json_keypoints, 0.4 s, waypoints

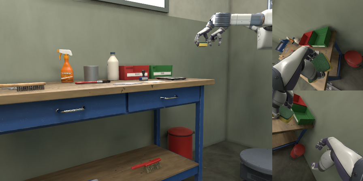R 458 -168 1191, 1 0 -100, 100 -2 1, 54, tips 15 12 124, 24 82 125, 7 82 125, -10 40 66, -22 39 59. L 551 53 1176, 0 0 -100, -98 -18 0, 48, tips 16 -11 125, 21 -75 126, 4 -74 125, -13 -71 122, -28 -71 109. Base. Camera 338 1971 1009, 38 -92 -11, -92 -38 -1
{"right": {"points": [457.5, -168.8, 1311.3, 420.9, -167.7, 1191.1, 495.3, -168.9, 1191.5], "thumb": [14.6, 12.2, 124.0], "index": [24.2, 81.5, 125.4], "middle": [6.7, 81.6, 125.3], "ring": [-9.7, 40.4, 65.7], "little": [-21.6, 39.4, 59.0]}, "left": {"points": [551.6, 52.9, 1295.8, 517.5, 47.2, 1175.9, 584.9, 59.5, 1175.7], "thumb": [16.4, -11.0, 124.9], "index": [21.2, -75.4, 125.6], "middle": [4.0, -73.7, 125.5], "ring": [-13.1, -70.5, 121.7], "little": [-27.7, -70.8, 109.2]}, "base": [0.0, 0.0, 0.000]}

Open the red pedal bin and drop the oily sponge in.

{"right": {"points": [458.0, -168.9, 1311.0, 421.2, -167.9, 1190.9, 496.0, -169.0, 1191.2], "thumb": [14.1, 12.1, 124.5], "index": [24.3, 81.5, 125.4], "middle": [6.7, 81.5, 125.2], "ring": [-9.7, 40.4, 65.6], "little": [-21.4, 39.4, 59.1]}, "left": {"points": [551.9, 52.9, 1296.0, 525.2, 48.6, 1176.1, 577.6, 58.1, 1176.0], "thumb": [14.8, -17.0, 124.6], "index": [21.1, -73.2, 125.4], "middle": [4.5, -71.6, 124.5], "ring": [-12.8, -69.3, 121.2], "little": [-27.5, -70.1, 109.1]}, "base": [-33.0, -54.0, 0.036]}
